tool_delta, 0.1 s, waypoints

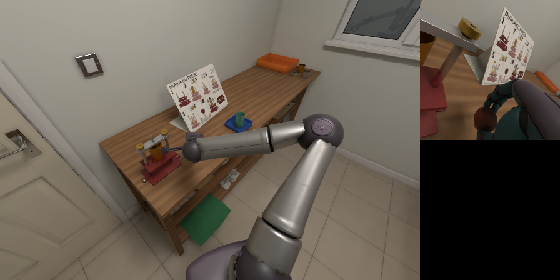R -86 558 539, -3 95 30, -10 -30 95, 35, tips 15 21 124, 24 71 125, 6 70 125, -10 42 56, -22 42 51. Base. Camera 650, 0 68 73, 100 0 0

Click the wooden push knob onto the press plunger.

R531526393499502493485t502522494i498487497m499489497r500499501l501500500 B500500500
